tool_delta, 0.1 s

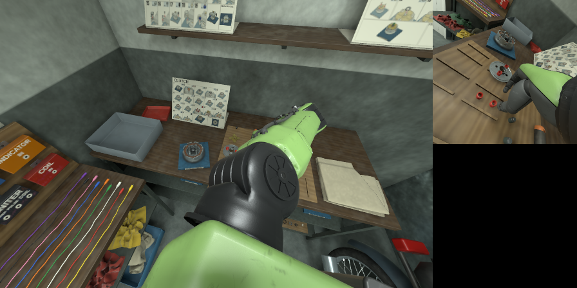R 239 696 527, 0 100 -1, -98 0 21, 14, tips 15 26 124, 15 68 125, 7 43 74, -10 40 66. Base. Head -66 52. Camera 782, 0 79 61, 100 0 0

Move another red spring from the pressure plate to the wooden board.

R496505502500500505501t500500500i500499500m500500500r500500500 B500500500
